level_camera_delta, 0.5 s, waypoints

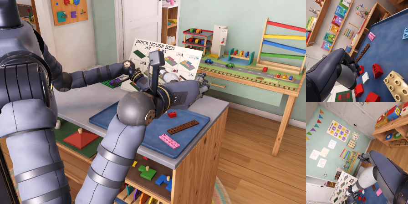R 77 248 623, 0 -3 100, 98 19 1, 96, tips 15 -12 123, 21 106 124, 4 106 125, -13 107 122, -28 104 102. L 22 579 1066, 51 86 -9, -47 36 80, 0, tips 21 -44 81, 18 -48 125, 6 -43 75, -10 -40 66, -22 -38 60. Base. Camera 1421, 1 47 88, 100 -2 0

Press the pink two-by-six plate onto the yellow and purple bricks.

R500500500500500500500 L527509519491483501500t500500500i500500500m500500500r500500500l500500500 B500500500
